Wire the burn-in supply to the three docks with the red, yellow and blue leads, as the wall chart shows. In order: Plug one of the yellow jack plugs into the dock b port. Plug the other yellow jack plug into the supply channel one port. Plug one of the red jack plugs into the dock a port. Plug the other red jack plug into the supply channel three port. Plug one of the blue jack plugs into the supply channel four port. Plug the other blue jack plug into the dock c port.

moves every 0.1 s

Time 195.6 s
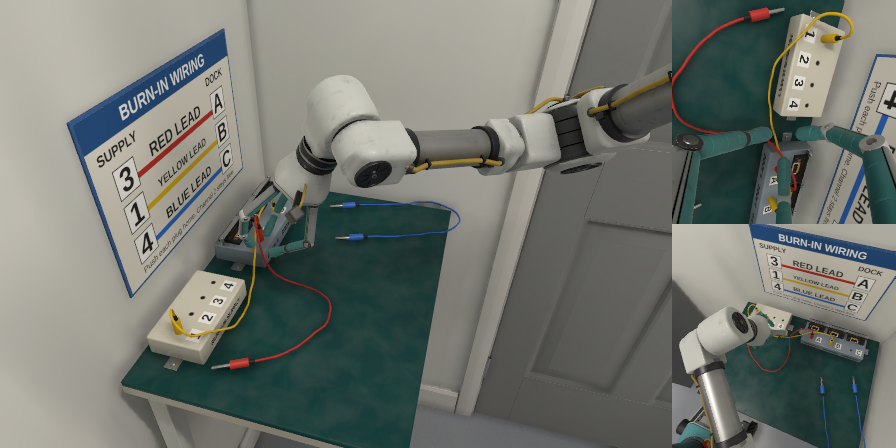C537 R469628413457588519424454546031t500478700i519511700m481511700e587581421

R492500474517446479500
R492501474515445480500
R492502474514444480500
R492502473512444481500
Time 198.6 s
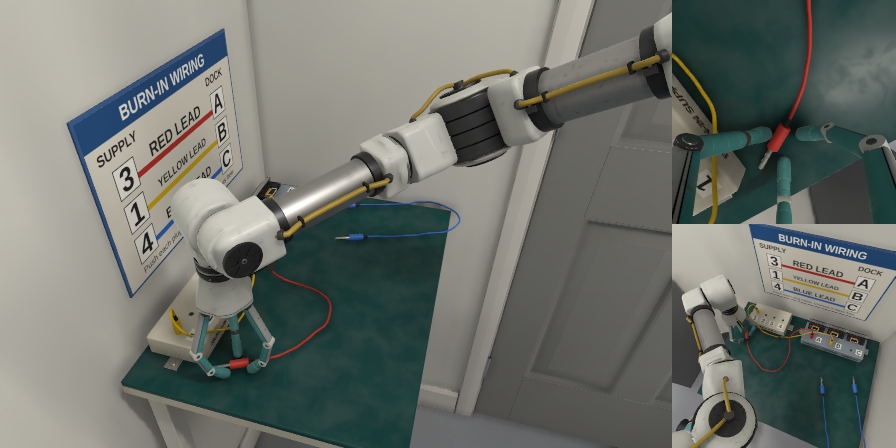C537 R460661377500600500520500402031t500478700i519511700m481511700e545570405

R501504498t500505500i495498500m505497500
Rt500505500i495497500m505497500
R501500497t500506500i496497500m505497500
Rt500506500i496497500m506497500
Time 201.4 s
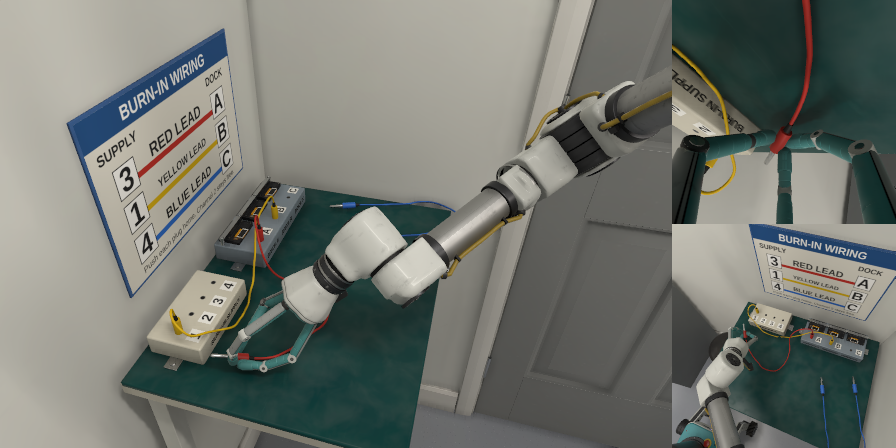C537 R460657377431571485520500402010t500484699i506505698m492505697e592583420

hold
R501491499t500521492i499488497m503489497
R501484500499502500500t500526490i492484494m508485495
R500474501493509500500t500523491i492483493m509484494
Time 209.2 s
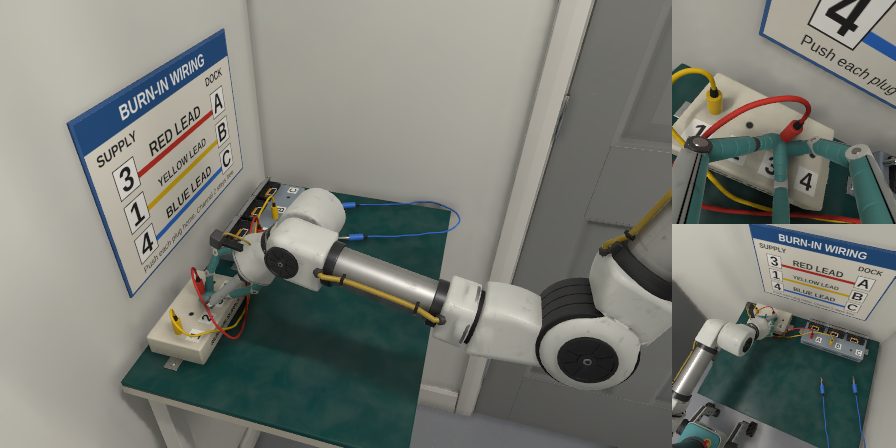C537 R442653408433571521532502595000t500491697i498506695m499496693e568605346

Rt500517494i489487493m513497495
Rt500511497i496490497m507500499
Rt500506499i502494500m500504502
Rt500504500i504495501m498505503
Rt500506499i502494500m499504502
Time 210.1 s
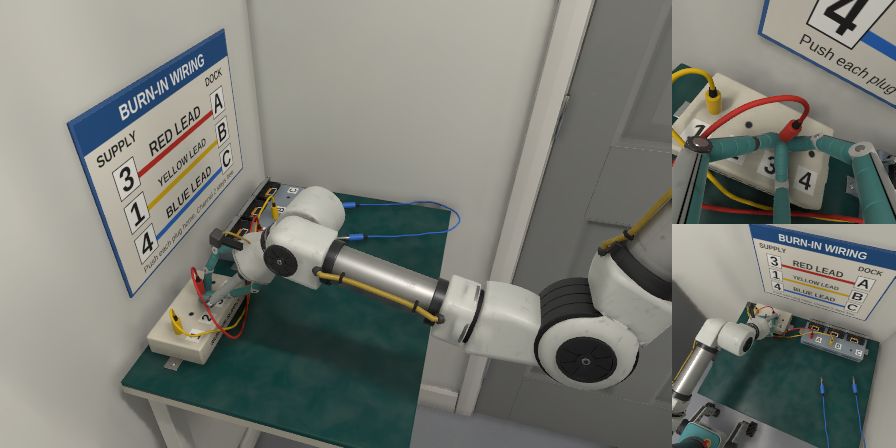C537 R442652408433572521533503595003t500488698i506507698m498499695e568605346

R497482501t500492501i512502502m484512505
R499485500t500496500i505501500m485510504
Rt500499500i501500500m491506502
Rt500501500i499500500m500500501
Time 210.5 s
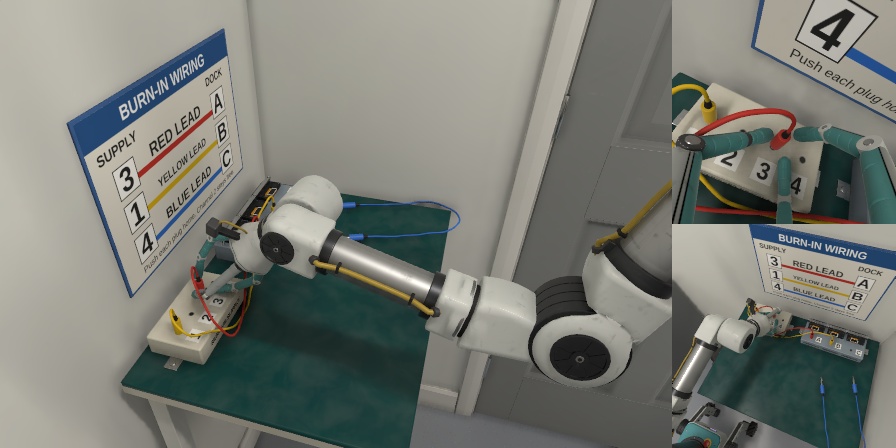C537 R441648409433571521532503595029t500480700i517509699m480512700e567605346

Rm504497499
Rt500501500
hold
R500498498501499500500m501499500
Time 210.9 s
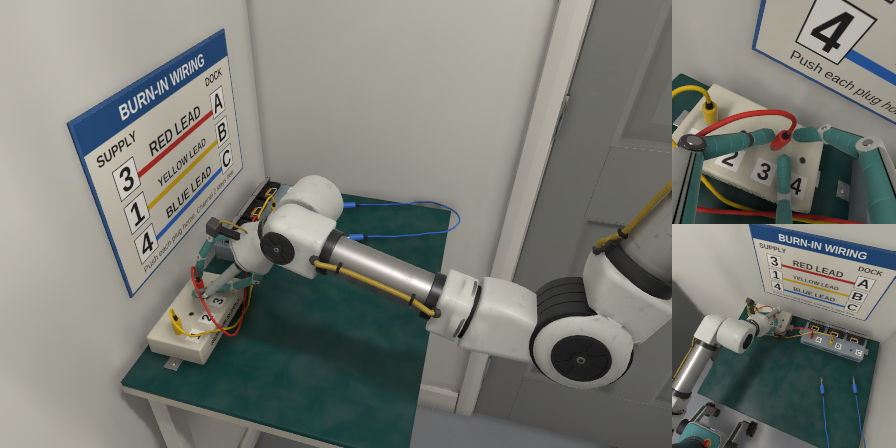C537 R441648409433571521532503595024t500482700i516509700m484510699e567605346

R500499498502498500500
R500499498502497500500
R500499499502497500500
hold
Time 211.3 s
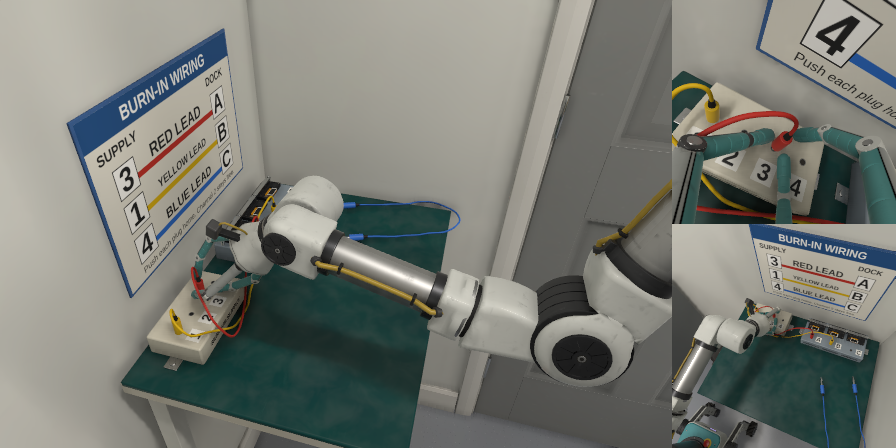C537 R441648408432570520529501596024t500482700i516509700m484509700e568605347

hold
hold
Rt500503500i497499500m503499500
Rt500505500i495497500m504498500
Rt500505500m504498500
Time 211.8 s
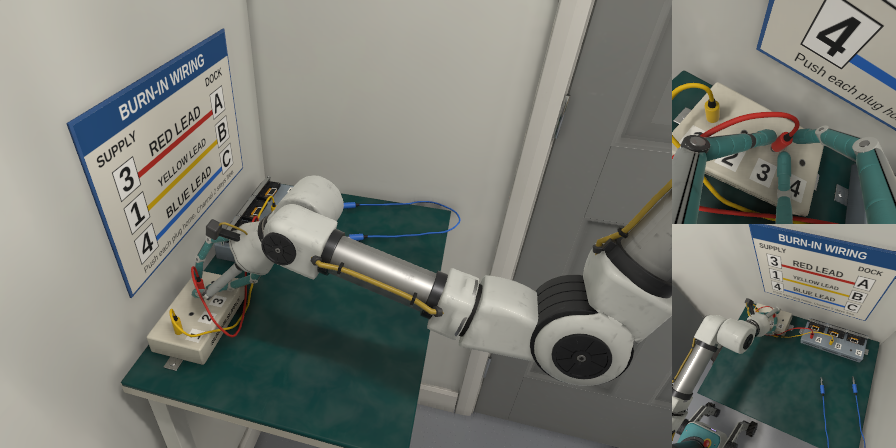C537 R440648408432570520529500596017t500485700i512507700m487508700e568605347

Rt500500499i496497500m504497500
Rt500499500i495497500m504497500
Ri499499500m500499500
Rt500507498i494497497m506497497
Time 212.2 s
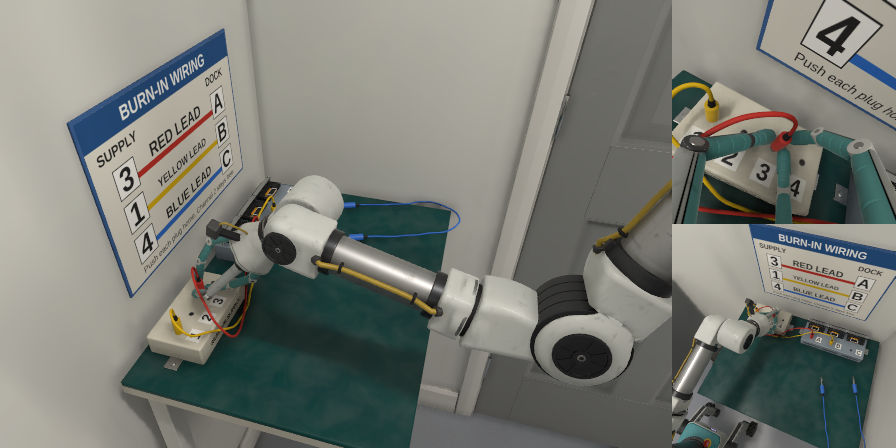C537 R441648409432570520529500596014t500483700i510506700m489506700e568605347

Rt500513496i487493494m513493494
Rt500516494i483490492m518490492
Rt500515495
Rm513489494
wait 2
R501501499t500522492i476485488m521484489
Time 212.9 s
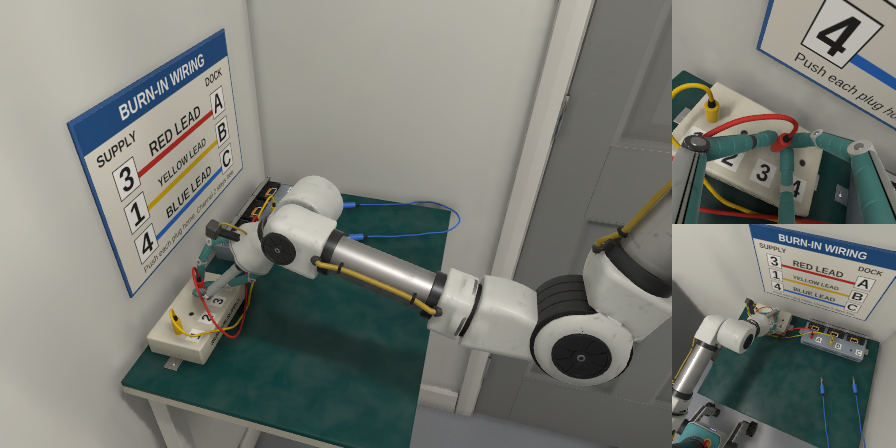C537 R440648408432570520529500596008t500486699i507505699m495507698e568605347

R501504498t500530487i467480481m530479482
R501507498i467479480m530479482
R501511498t500530487
R501514499
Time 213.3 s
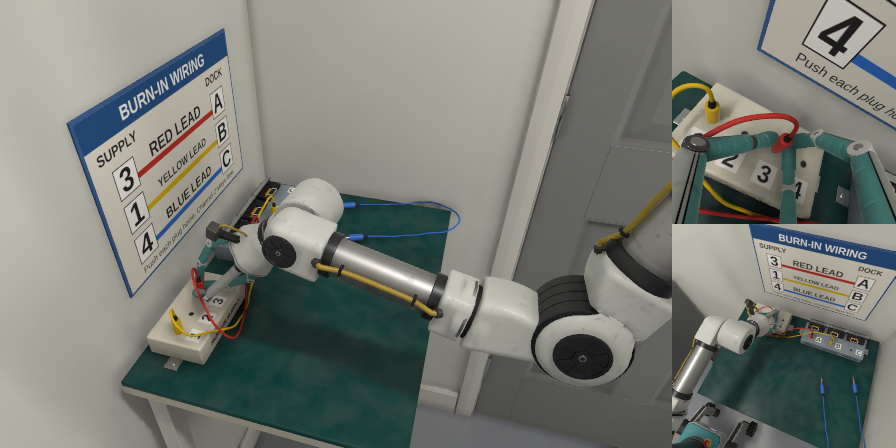C537 R440649408431570521529500596006t500487698i506505698m498507696e568605347

R502517499
R502518500500500498500
R502518500
hold
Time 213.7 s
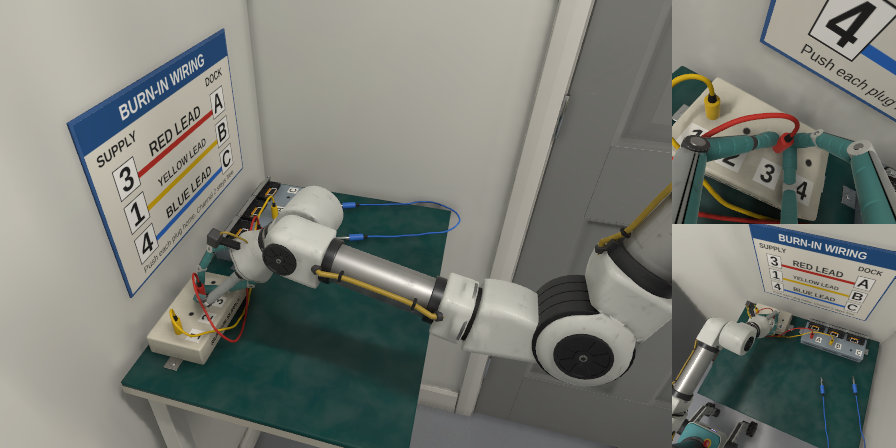C537 R440652408431570520529500596006t500488698i506505698m499508696e568605347

hold
hold
R501503499t500526490i470481483m524480486
R501498498t500514496i484489492m510489495
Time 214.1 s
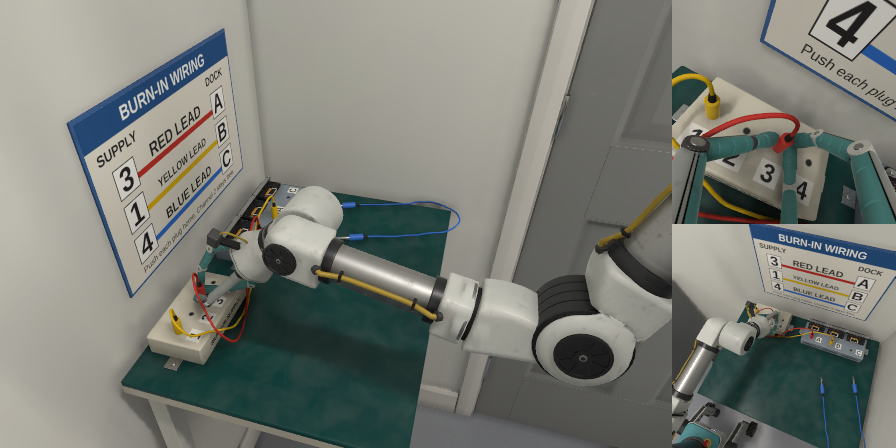C537 R440652408431570520529500596007t500488698i507506699m499508696e568605347

R500497498t500500501i502499499m493498501
R501496498t500496502i508502501m488501503
R503494497t500494501i510503501m485502503
R506491496t500496501m487500503
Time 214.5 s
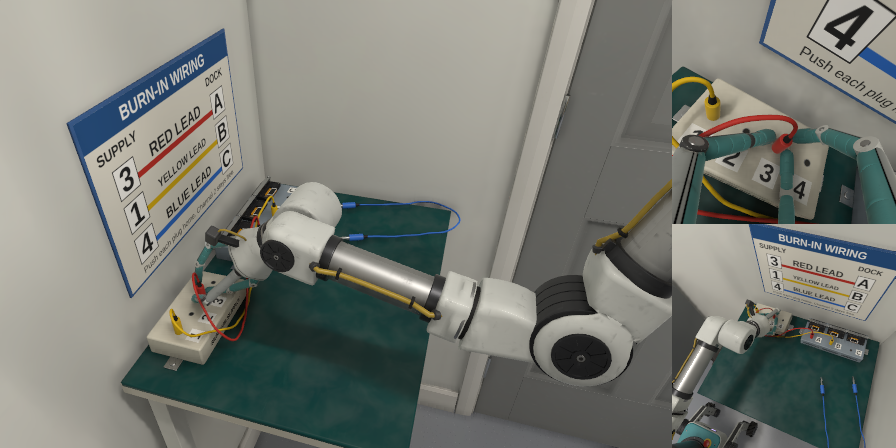C537 R440650408432571520529500596020t500482700i515508699m489509699e567605347

R513487495t500496500i505503500m486501502e510504498
R519481493i502502500m488502502e514505496
R524471492t500498500i502501500m490503501
R527463490m500501500
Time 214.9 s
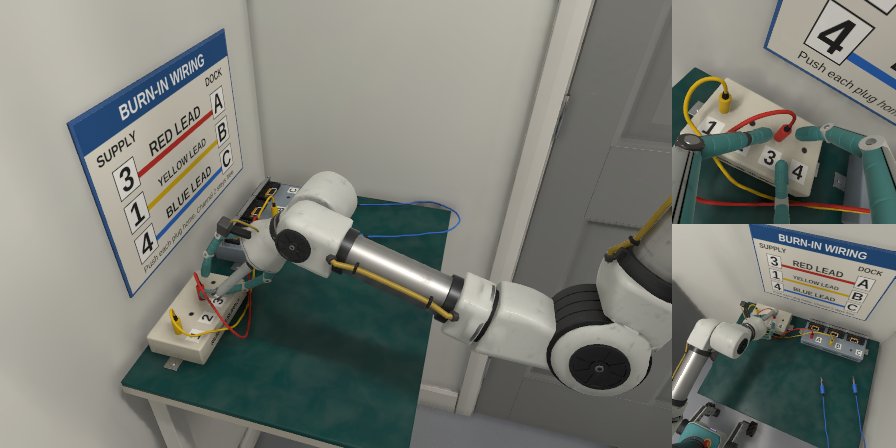C537 R447644406432571520529500596034t500479700i518510699m475511701e572607345

R527457490t500499500m505500499
R525456491e513504500
R519462494m504500499e512505511
R513472496e509504514
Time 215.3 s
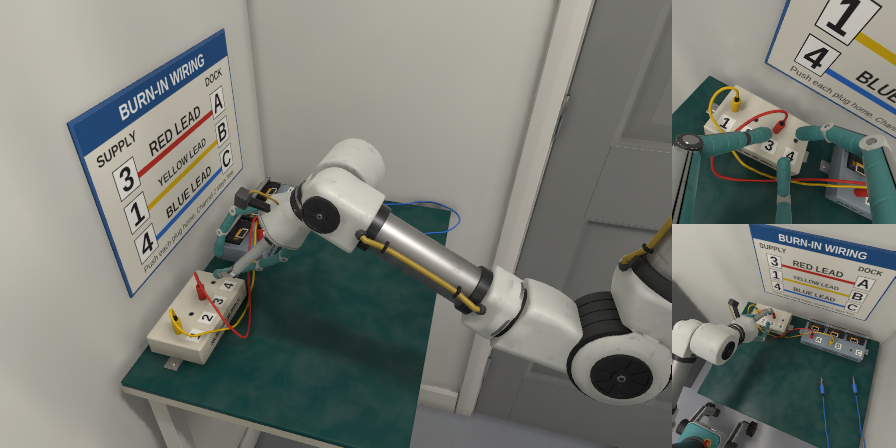C537 R454630403432570521529500596031t500478700i519510700m481511699e577608343

R507484497
hold
R501497498
hold
hold
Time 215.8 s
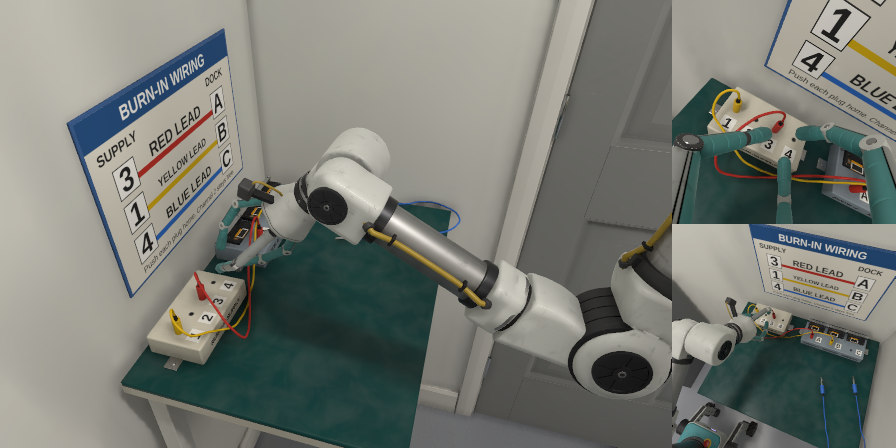C537 R456627403432571520529500596031t500478700i519510700m481511699e578609345

hold
R505498504501499500500
R511498510503497499500
R521497520508491495500
R527496527513484491500
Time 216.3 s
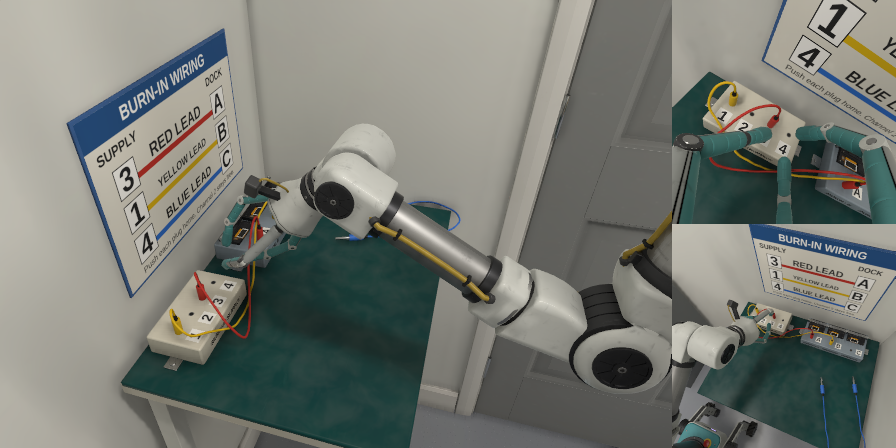C537 R459627406433571521525496597031t500478700i519510700m481511699e580609348

R531497531520474485500
R531497532525466482500
R529497530528460479500e525491583
R526497528528457479500e524483584
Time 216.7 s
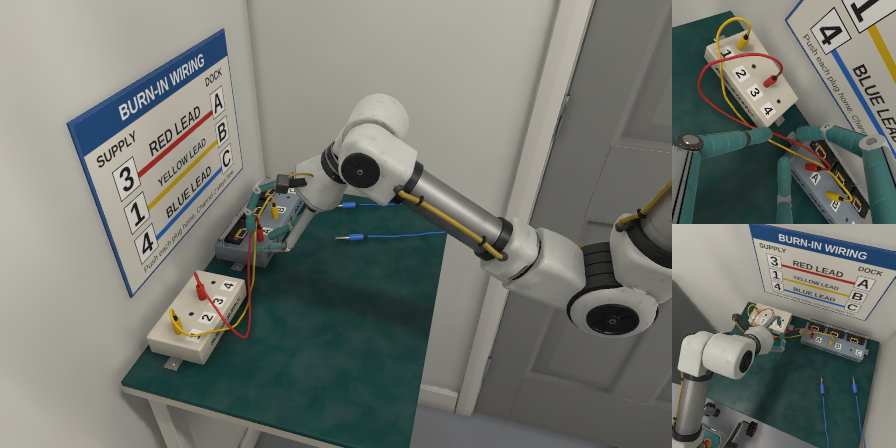C537 R469627417440578518487468594031t500478700i519510700m481511699e588609371

R524498526527454479500
R523498524525453479500
R522499522524451479500
R521499521522450479500
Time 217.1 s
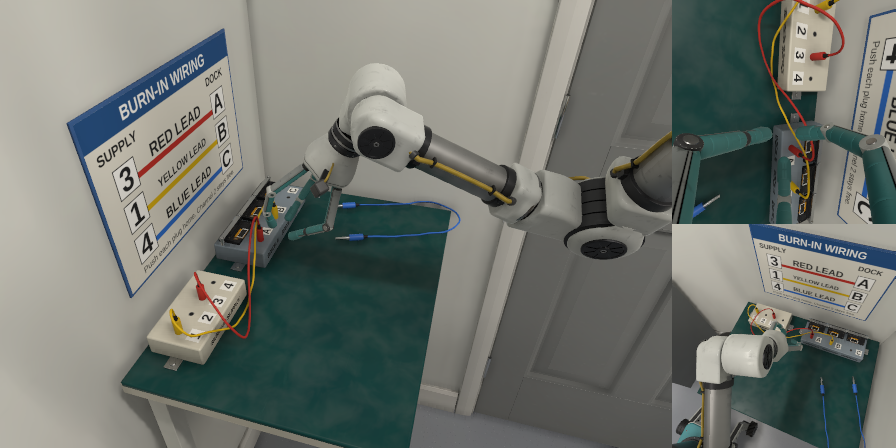C537 R478627426452586515433453558031t500478700i519510700m481511699e595600398

R520500522521448480500
R520500522519447481500
R520501522517446482500
R520501521515446482500
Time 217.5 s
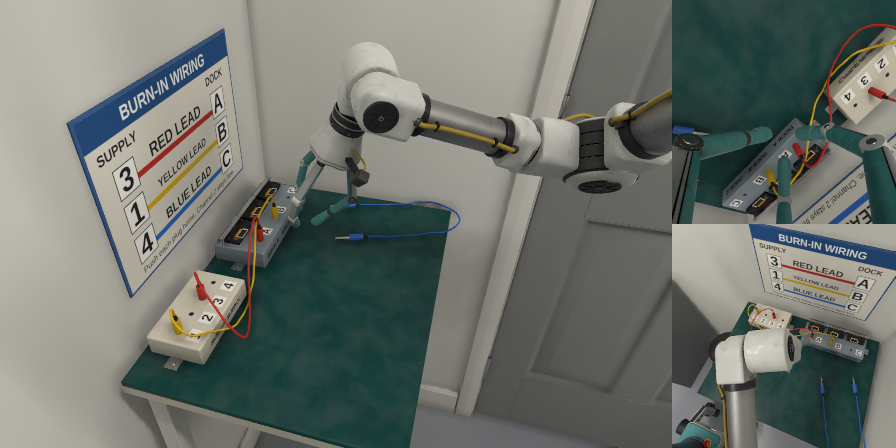C537 R485629434465593511406465495031t500478700i519510700m481511699e598586418

R520502522513445483500
R521503522511445483500
R521504523509445484500e499466526
R522506523507445485500
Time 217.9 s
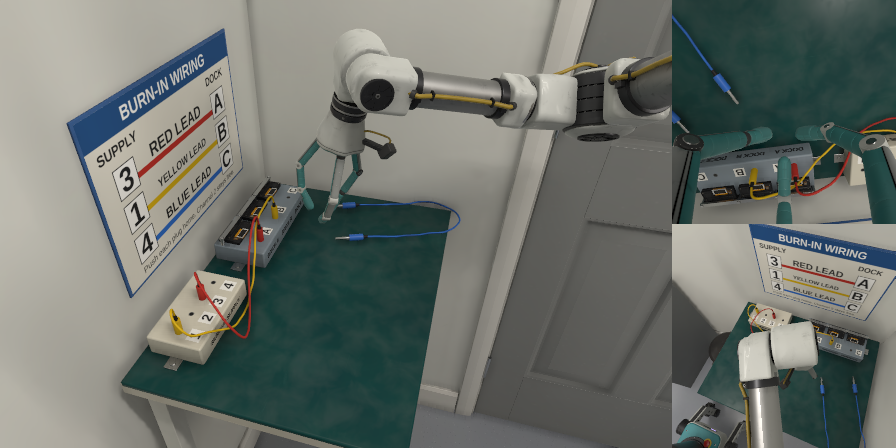C537 R493631442479598506426489434031t500478700i519510700m481511699e599572430

R523509524505445486500
R525512526503445486500
R527519529501448488500
R528526530500453489500
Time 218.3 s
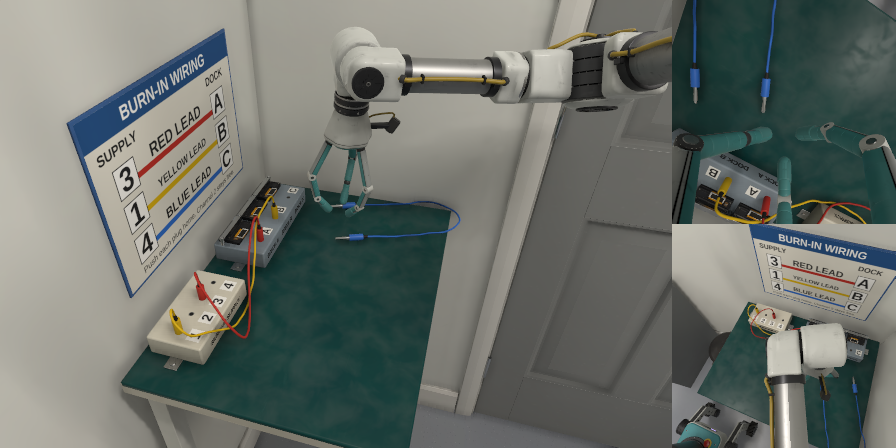C537 R502635451493600502480500402031t500478700i519510700m481511699e598564435

R526533527499466493500
R521537520500480496500
R513533512500491499500
R507524505
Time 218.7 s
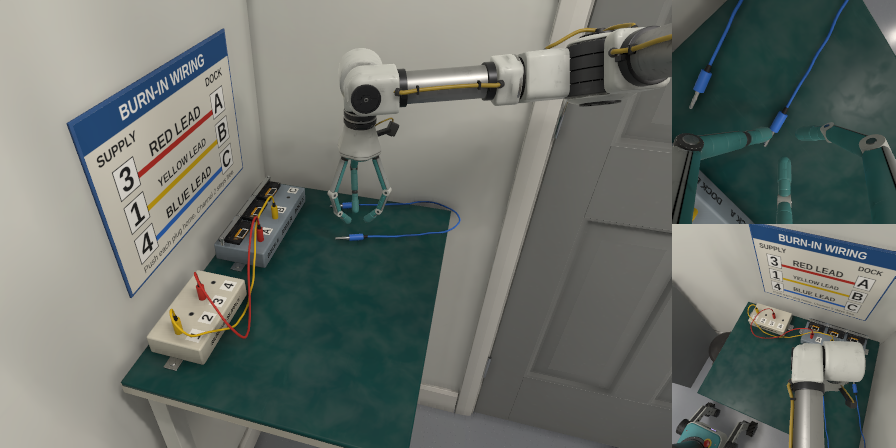C537 R510648459500600500511500401031t500478700i519510700m481511699e599563436

R503513500
hold
hold
hold
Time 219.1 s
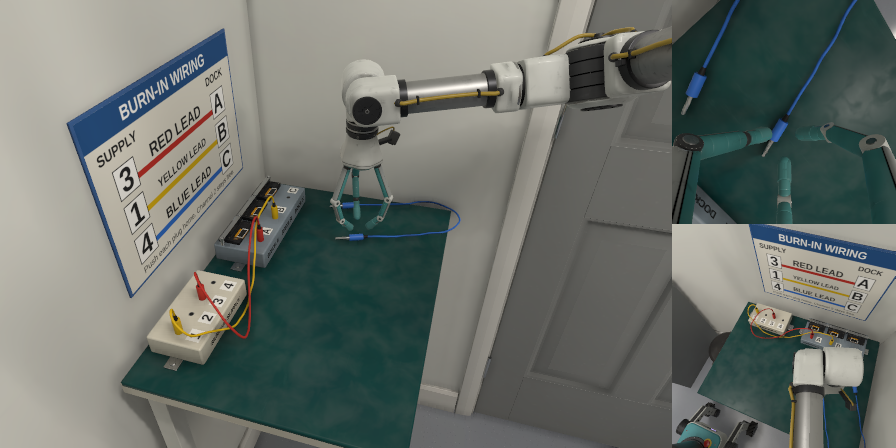C537 R510651459500600500512500401031t500478700i519510700m481511699e599564435

R499503499
R498508499
R498514498501501499500
R498518498
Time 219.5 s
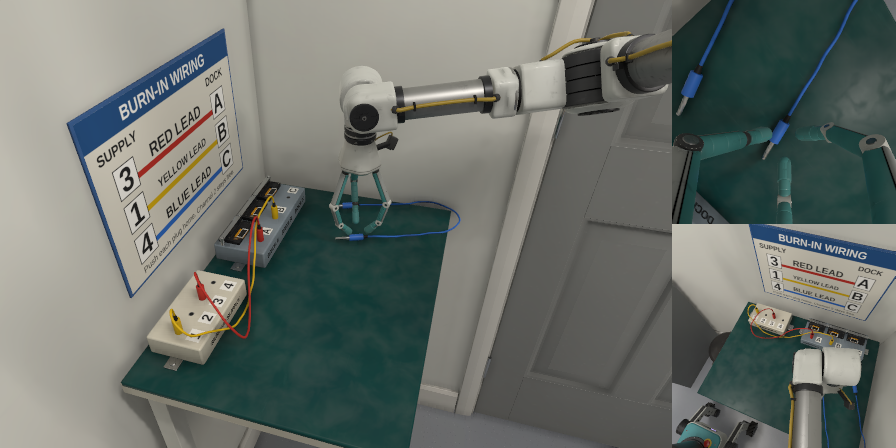C537 R510655459500600500511500401031t500478700i519510700m481511699e598565434

R498520498
R499519498
R501514499
R501509499t500503500i497499500m502498500
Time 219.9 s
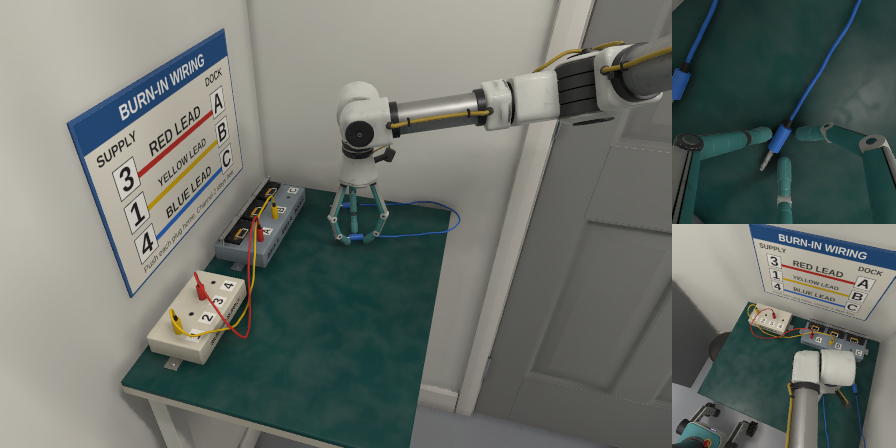C537 R509661459501600500511500401031t500478700i519510700m481511699e595569432

R501504498t500506500i495498500m504497500
R501501497
Rt500506500i496498500m504498500
Rt500506500i495497500m504498500
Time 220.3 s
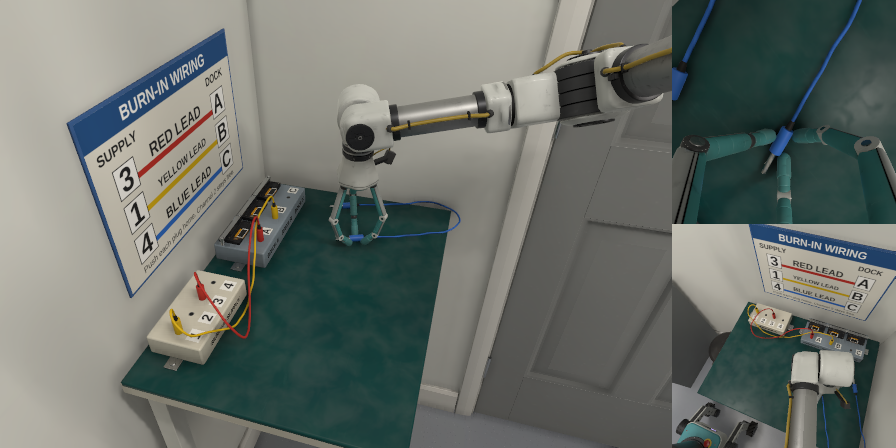C537 R509662459500600501511501401020t500483700i514508700m485509700e595569432

Rt500502499m504498500
R501500497t500503499i499499500m501499500
Rt500507498i495497498m505496498
hold
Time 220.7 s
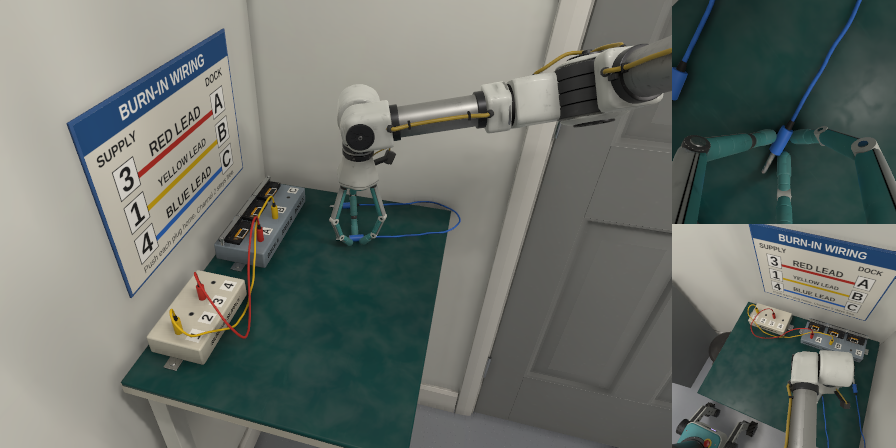C537 R509662459500600501511501401017t500484700i511507699m487508699e595569432

hold
Ri499497499m502497499
hold
Ri501496499m500497499
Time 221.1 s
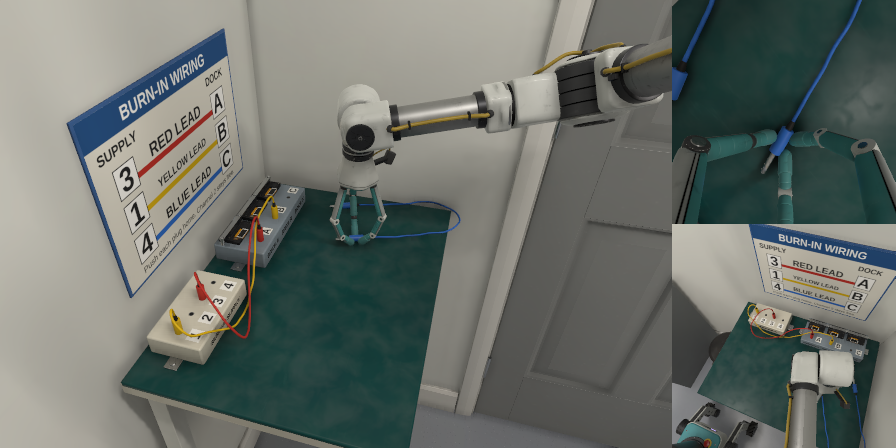C537 R509662459500600501511501401015t500484700i510507699m489508699e595569432

Rt500508498i499495499m501495499
Rt500512496i493492497m506492497
R501500498499500501500t500514495i491491496m508491496
R504500498498500510500i490493496m511493496
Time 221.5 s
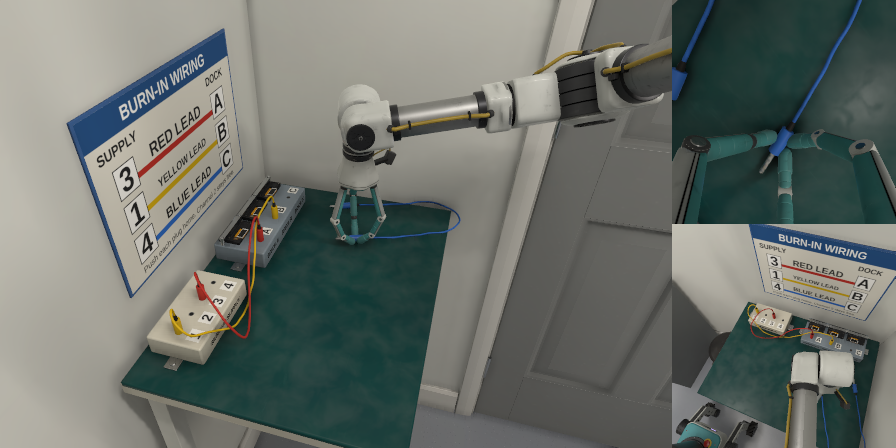C537 R509662459499600500511500401009t500485699i506506697m492506698e595569432

R507500498497500521500i493493497m508493497
R510501498497500529500i496493498m506492497
R510501499497500532500
R509502499496500533500i497491498m506490497e560485501
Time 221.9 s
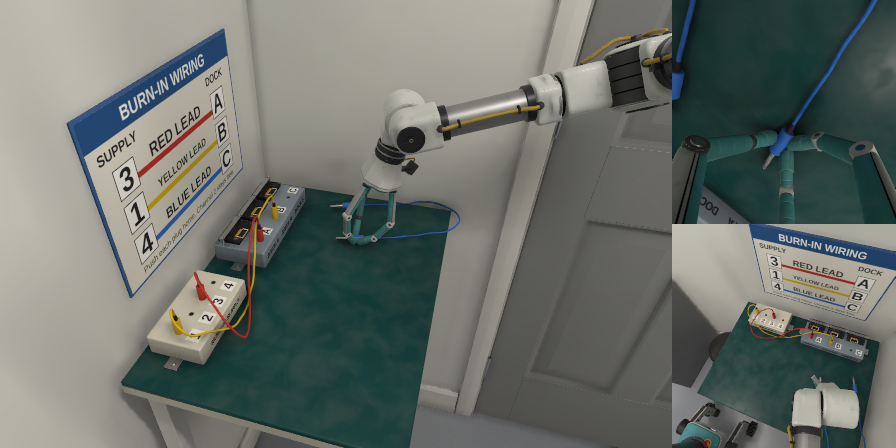C537 R510662459468595497511501401009t500486699i505507697m493507698e614564435

R508502498496499533500e552489496
R508503498496499533500
R508503499496500532500i497489497m502491497
R506499501498501524500
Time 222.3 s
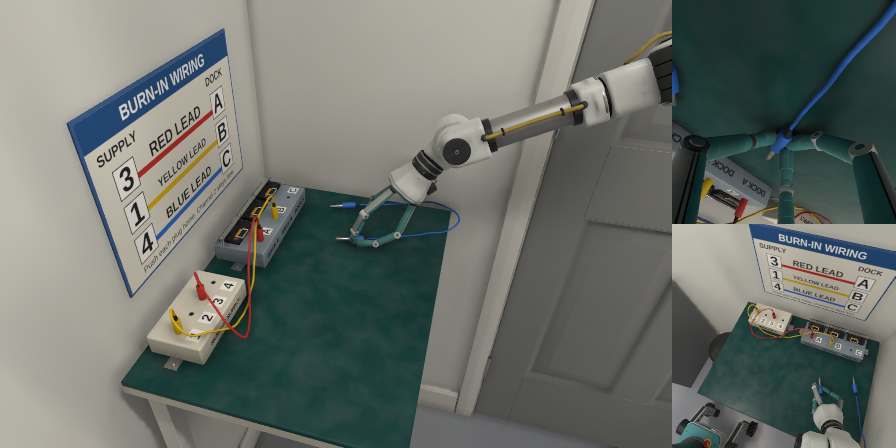C537 R510662458435576492512499401008t500485699i504506697m494506697e630561433

R504495502i499490498
R501488500
R500483499
R500485498i500489498m502491498
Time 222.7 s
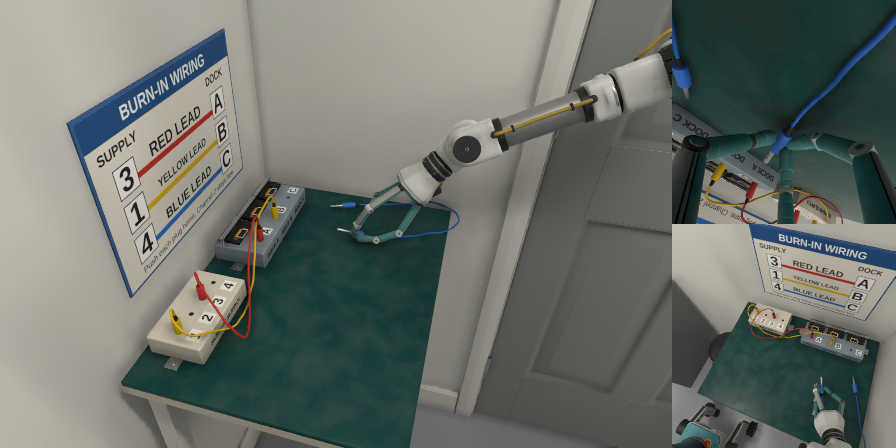C537 R510658459430571493511500401008t500485699i505506697m494506697e634559433

hold
hold
Ri500489498m500491499
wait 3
Rt500519493i498488497m501489497
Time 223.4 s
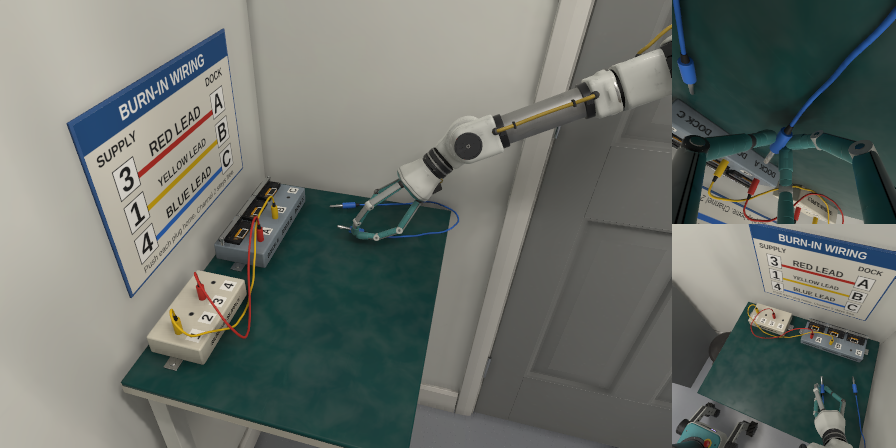C537 R510657459430571493511500401008t500485699i506506697m494506697e634557434

Rt500525491i491483494m508485494e494491507
R500498497t500524491i490482493m509484493e490482512
Rt500522492e486475516
Ri492482493m508484494e485475515
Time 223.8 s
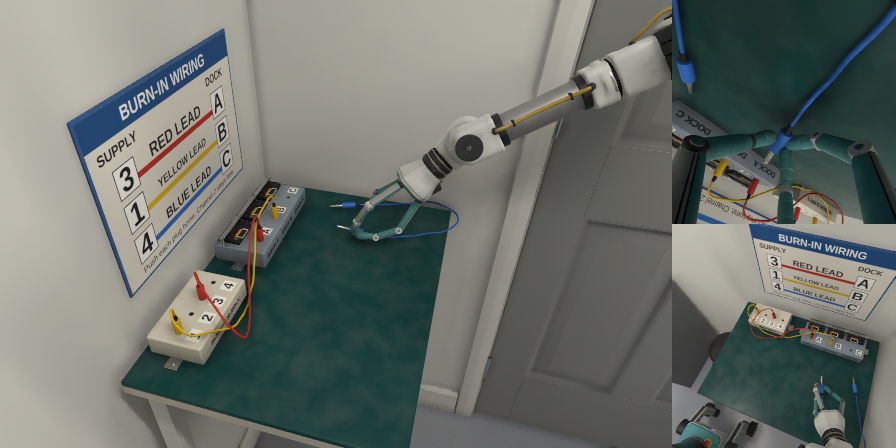C537 R510657459430571492511500401007t500485699i505505697m495505697e632552437

Re484478513
Re486481510
Re487484508
Ri493482494m507484495e488487507
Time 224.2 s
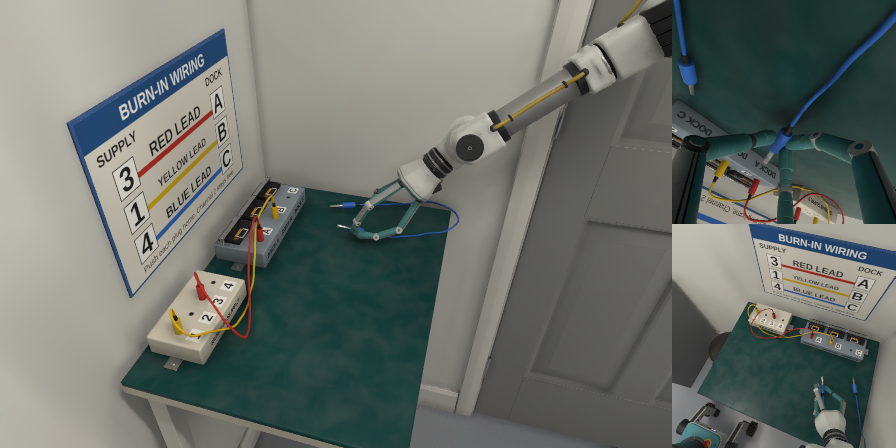C537 R510657459430571493511500401007t500485699i505505697m494505697e627544441

Re489489506
R500496496e491490505
R499492492e492489505
R498488489e500492502
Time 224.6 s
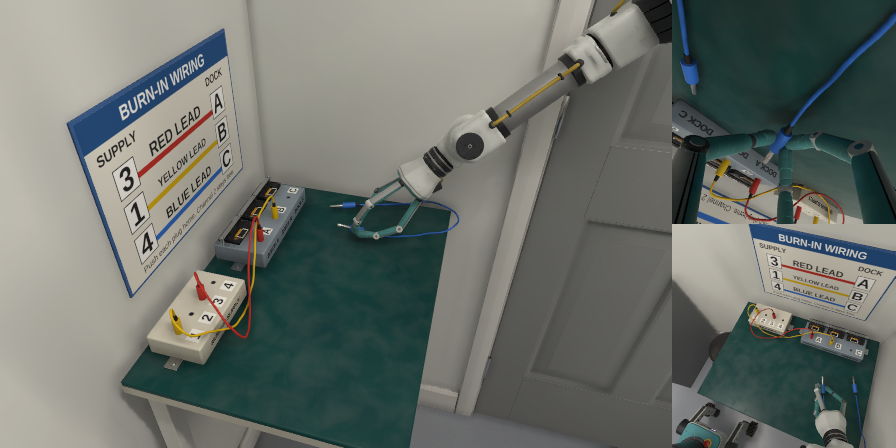C537 R510656459430571492511500401007t500484699i505505697m495505697e623540443

R495483483i494482494m506483494e508498499
R493480478
R492478473
R492477474
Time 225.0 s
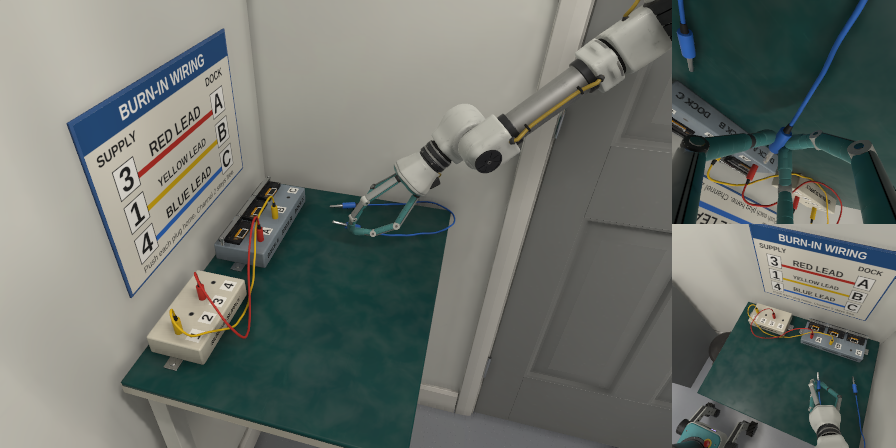C537 R507651453430571493511500401007t500484699i505505697m495505697e627540442

R488473472499501501500
R478464462498502501500
R470460454493508501500
R469464456485518502500
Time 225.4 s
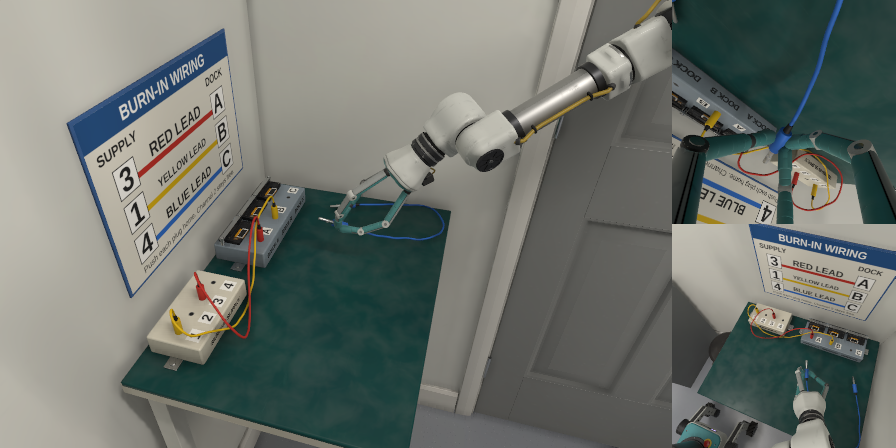C537 R499639441430571493505495400007t500484699i505505697m495504697e632545440

R472472463477528503500t500524491m505484495
R476480471470535504500
R478485476467538505500
R480488480465538505500
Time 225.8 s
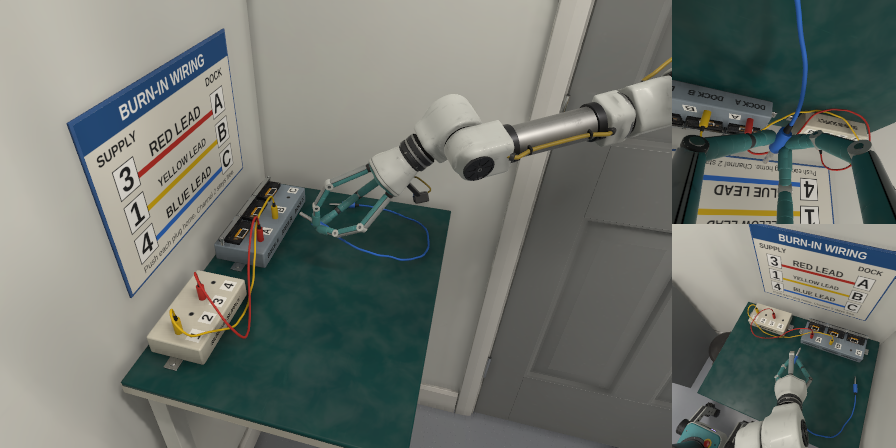C537 R490632432425566499467461414007t500484699i505505697m495505697e635568428

R481491481464538506500
R481492482463538507500
R482493482462538508500
R482494484462537509500
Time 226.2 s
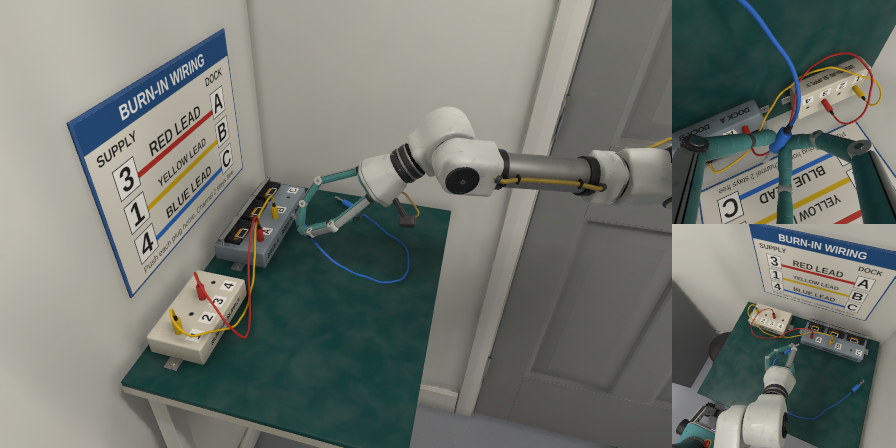C537 R484630426421561505442429460007t500484699i505505697m495505697e631591407

R482495484462536510500e469552421
R482496485461536510500
R482496485460535511500
R482497485460534512500
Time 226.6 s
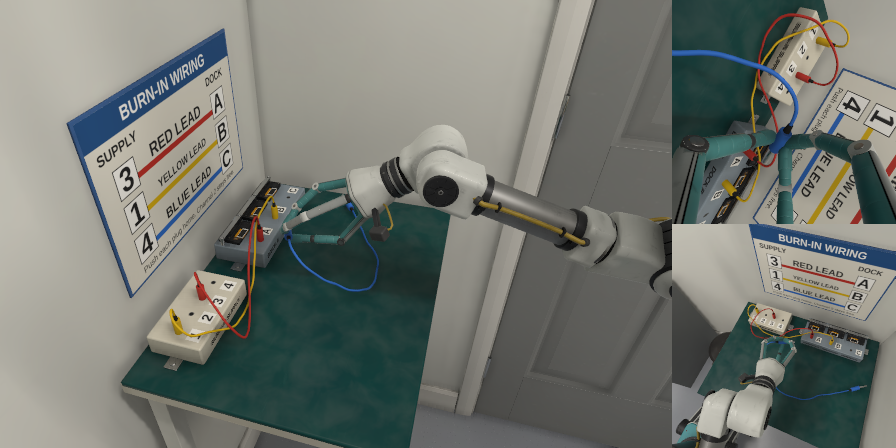C537 R477628422417555512448417522007t500484699i505505697m495505697e619608379

R481498485460533513500
R480499486460533514500
R479499486459532515500
R477500486459531516500e450496430
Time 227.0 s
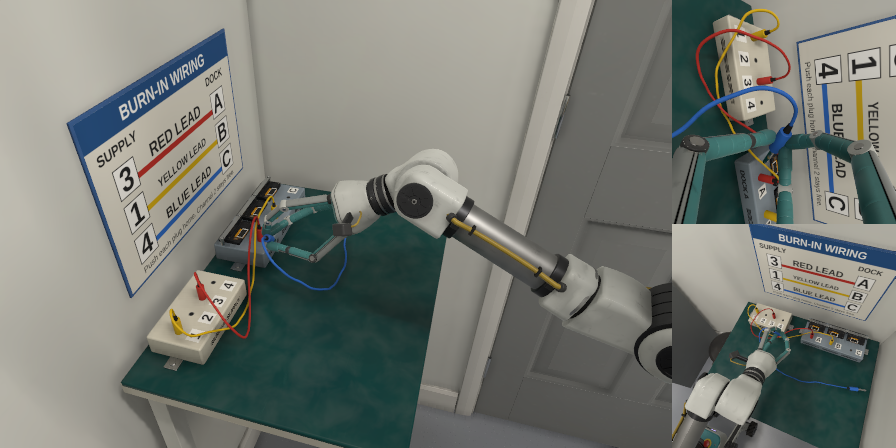C537 R470628418415549519480436574007t500484699i505505697m495505697e603613351

R476501486459529516500e460493447
R476502488463526515500e472493467
R483502492475518511500e485496484
hold
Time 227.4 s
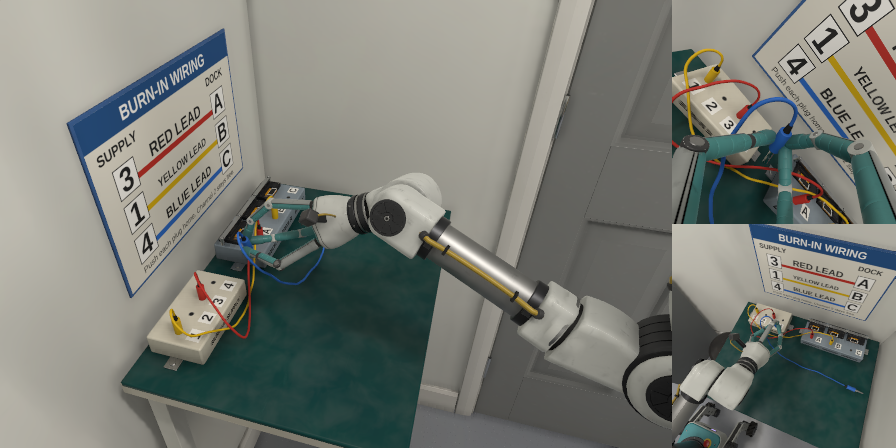C537 R462628415413544524511469594007t500484699i505505697m495505697e592611337

hold
hold
R501498499500500500500
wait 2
R497500499
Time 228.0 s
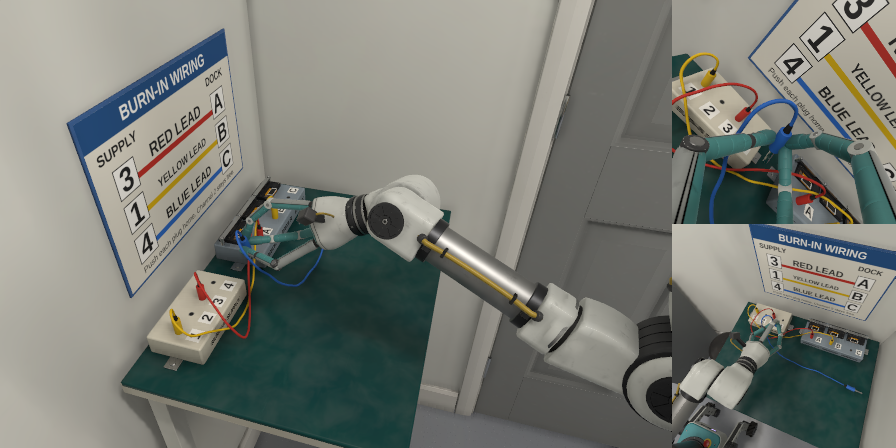C537 R462628415413543525513471595007t500484699i505505697m495505697e592611336

R493501500499501501500e498501508
R487503501497502502500e496501512
R483504502494504504500e490500509
R480506503490506506500e485498505
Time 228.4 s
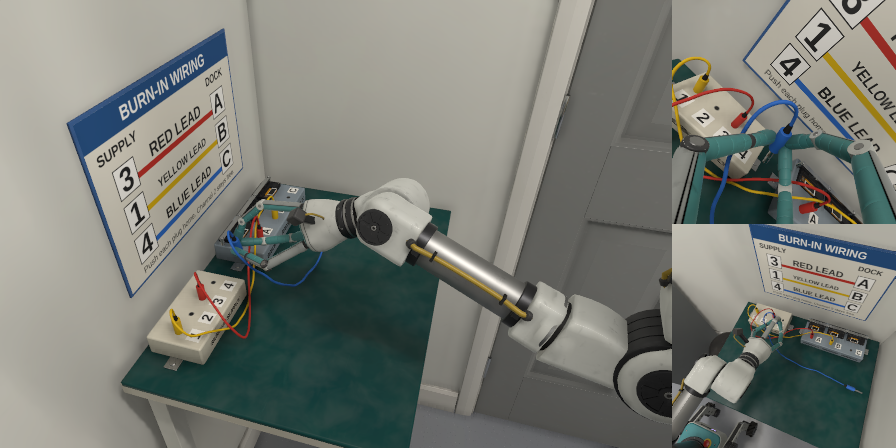C537 R457630416413542526516476596007t500484699i505505697m495505697e590611339

R478507503487508507500e483497503
R478509503486509508500t500523492i483489492m516489492e481496501
R478510503486509508500e481496501
R479512503488508507500e485497505
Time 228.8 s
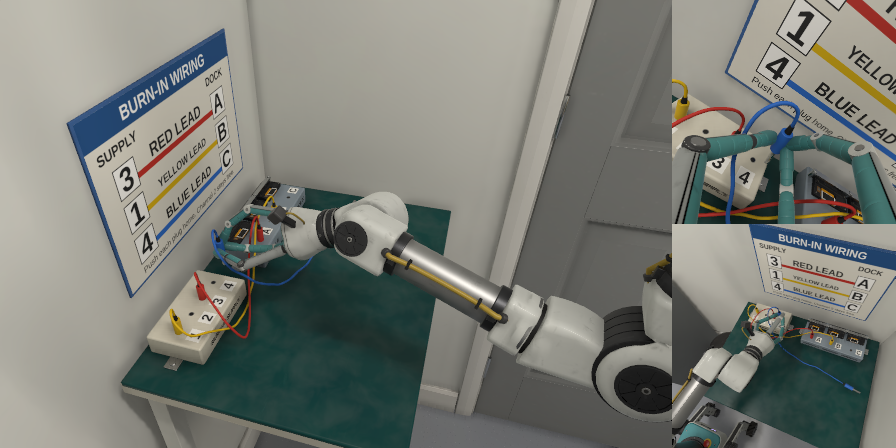C537 R449633417412538528527494596007t500486699i504507697m495506697e584610339

R481513503492506505500
R486513502495503503500
R492511501
R497507500
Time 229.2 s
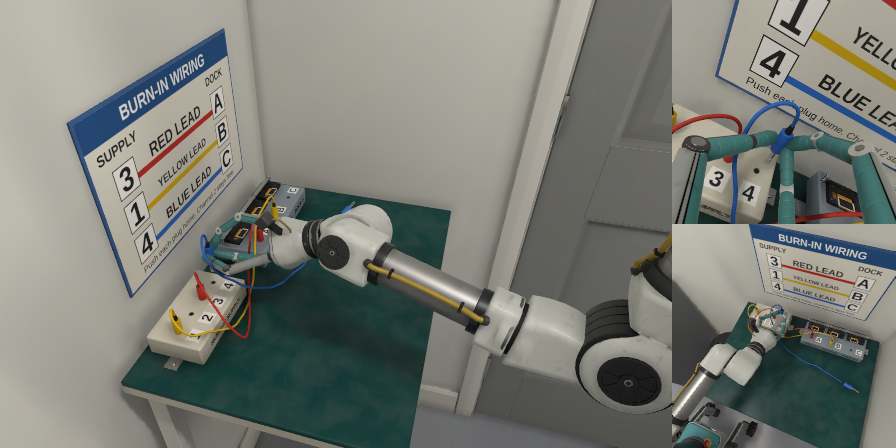C537 R444638418412537529531501595007t500486699i504507697m495506697e580609341

hold
R500499499
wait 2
R500500498
R500503498500501500500
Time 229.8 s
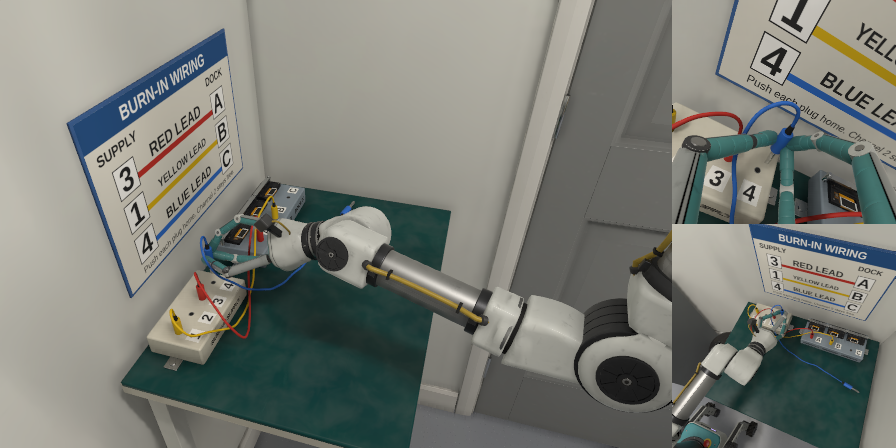C537 R444639418412537529531501595007t500486699i504507697m495506697e580609341

R500506497499501500500
R500508497
R500508498499501500500
R500507498
